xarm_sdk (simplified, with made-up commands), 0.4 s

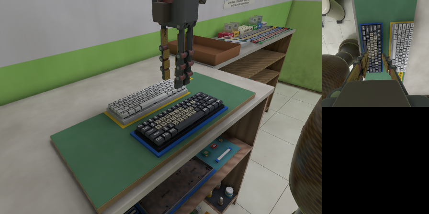R 411 334 167, 0 0 -100, 99 17 0, 43. Camera 45 595 364, 72 -43 -54, -53 -85 -3
arm.set_servo_cartesian([410.8, 334.0, 166.6, 179.8, -0.1, 99.8])
arm.set_gripper_position(280)

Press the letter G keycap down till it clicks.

arm.set_servo_cartesian([413.6, 334.5, 181.3, 180.0, 0.1, 99.8])
arm.set_gripper_position(398)
